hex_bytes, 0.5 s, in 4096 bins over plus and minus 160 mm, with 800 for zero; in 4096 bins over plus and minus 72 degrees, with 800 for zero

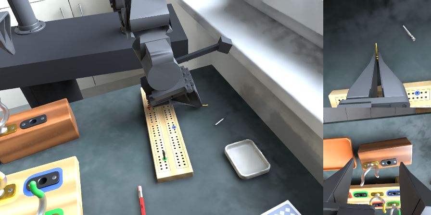R -344 234 441, 2 100 -4, 99 -2 14, 75. L 49 406 453, 28 96 5, 12 1 -99, 4. Camera 425, -6 67 74, 100 9 0

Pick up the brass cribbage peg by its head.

8008008008008008000007EB80684781480E814FFF
